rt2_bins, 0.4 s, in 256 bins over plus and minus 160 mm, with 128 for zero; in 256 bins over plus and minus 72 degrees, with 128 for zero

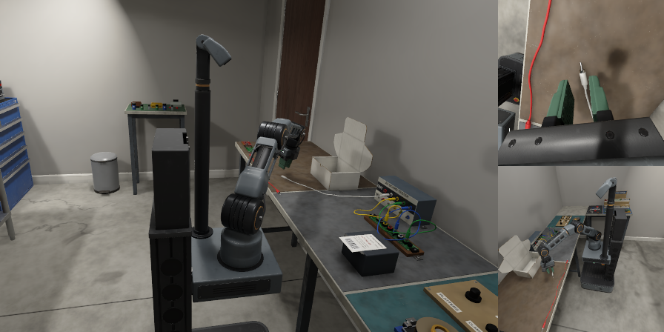R 370 504 72, -12 22 -97, 87 50 1, 24. Base. Camera -145 -886 598, 22 91 -35, 98 -21 6

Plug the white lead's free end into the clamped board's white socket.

0 129 125 114 128 128 129 189 128 128 128
